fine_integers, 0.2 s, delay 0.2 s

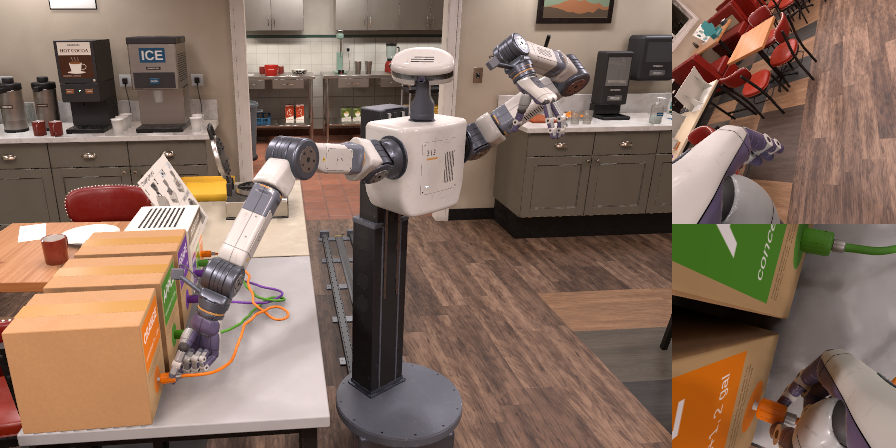R 229 -907 58, 32 -80 -51, -48 32 -81, 4, tips 13 36 123, 15 65 126, 6 45 63, -10 42 56, -22 42 51. L 397 52 473, 0 0 -100, -100 0 0, 96, tips 15 12 123, 21 -106 124, 4 -106 125, -13 -107 122, -28 -104 102. Base. Camera 1226 -1286 739, -73 60 -33, 63 78 0
22884,-90742,5810,-9469,25339,-15418,384,1252,3613,12262,1483,6481,12604,649,4512,6269,-976,4248,5616,-2197,4193,5130,39745,5240,47296,22205,-22208,0,9600,1504,1198,12309,2111,-10567,12423,396,-10620,12530,-1256,-10690,12154,-2816,-10437,10222,0,0,0

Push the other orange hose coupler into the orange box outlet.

22234,-92361,6439,-9328,25383,-15372,0,1907,6996,10494,2463,2013,10217,645,4498,6317,-987,4225,5619,-2166,4194,5129,39659,5147,47334,22215,-22215,-1,9600,1503,1197,12309,2112,-10564,12424,396,-10618,12530,-1257,-10691,12154,-2817,-10436,10223,0,0,0
